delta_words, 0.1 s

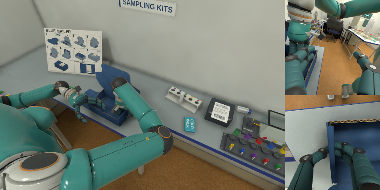R -100 696 513, 2 100 4, -85 0 52, 4, tips 0 -11 144, 12 10 144, -12 9 145. L -231 594 455, 81 17 -56, -53 -19 -83, 103, tips 0 65 146, 12 -53 147, -12 -57 147. Base. Camera 724, -1 72 69, 100 1 0

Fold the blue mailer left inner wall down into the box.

R left 5 down 3 near 2 ccw 1 tipleft 1 close 4t500518491i500486493m500485494 L left 37 up 3 away 33 tipaway 4 tipleft 5 close 20t500490500i500512500m500512500 B500500500
